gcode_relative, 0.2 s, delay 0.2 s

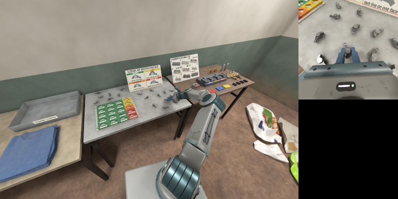R 713 -243 38, 53 55 -64, 72 -69 1, 20. Base. Camera 4 130 756, 71 -18 -68, -24 -97 0

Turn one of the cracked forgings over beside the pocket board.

G91 G1 X-4.6 Y14.0 Z11.5 A-7.2 B4.1 C0.7 S18.0
